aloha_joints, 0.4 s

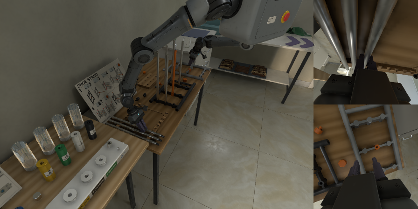R joints 23 14 -25 64 -21 -59 18, 597 -217 138, 36 -5 -93, 38 -90 19, 40. L joints 43 45 -115 45 -47 30 128, 219 471 23, -43 -25 -87, 51 -86 0, 15. Torso joints 623. Base. Camera -514 846 862, 66 -42 -62, -54 -84 0
[0.747, 0.778, -2.014, 0.788, -0.822, 0.519, 2.227, 0.16, 0.393, 0.240, -0.438, 1.116, -0.363, -1.026, 0.312, 0.42, 0.623, 0.000, 0.000, 0.000]

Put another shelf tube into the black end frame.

[0.854, 0.947, -2.025, 1.084, -0.831, 0.409, 2.267, 0.00, 0.392, 0.241, -0.439, 1.116, -0.363, -1.024, 0.311, 0.42, 0.624, 0.000, 0.000, 0.000]
